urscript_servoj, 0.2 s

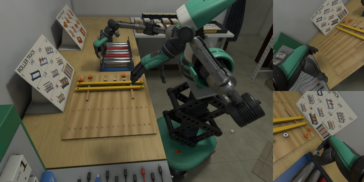R joints 92 53 -64 93 73 -69 15, 640 -218 113, 1 0 -100, 92 38 1, 6, tips 16 32 124, 16 60 125, 7 45 63, -10 43 56, -22 42 51. L joints 132 88 -71 118 99 -96 23, 419 344 302, 0 0 -100, -99 17 0, 96, tips 15 12 123, 21 -106 124, 4 -106 125, -13 -107 122, -28 -104 102. Torso joints 148. Base. Camera 550 924 710, -11 -78 -62, -99 11 4
servoj([1.5987, 0.9297, -1.1207, 1.6199, 1.2813, -1.2049, 0.2594]) # right
rq_move(239) # right
set_thumb([0.016, 0.032, 0.124]) # right
set_index([0.016, 0.060, 0.125]) # right
set_middle([0.007, 0.045, 0.063]) # right
set_ring([-0.010, 0.043, 0.056]) # right
set_little([-0.022, 0.042, 0.051]) # right
servoj([2.2960, 1.5361, -1.2363, 2.0560, 1.7273, -1.6727, 0.3992]) # left
rq_move(0) # left
set_thumb([0.015, 0.012, 0.123]) # left
set_index([0.021, -0.106, 0.124]) # left
set_middle([0.004, -0.106, 0.125]) # left
set_ring([-0.013, -0.107, 0.122]) # left
set_little([-0.028, -0.104, 0.102]) # left
set_torso([0.148])
set_base([0.000, 0.000, 0.0000])

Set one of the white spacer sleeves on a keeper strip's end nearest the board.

servoj([1.5804, 0.9326, -1.1246, 1.6231, 1.2714, -1.1862, 0.2609]) # right
rq_move(255) # right
set_thumb([0.017, 0.041, 0.121]) # right
set_index([0.017, 0.051, 0.122]) # right
set_middle([0.007, 0.045, 0.062]) # right
set_ring([-0.010, 0.042, 0.056]) # right
set_base([0.000, 0.000, -0.0002])
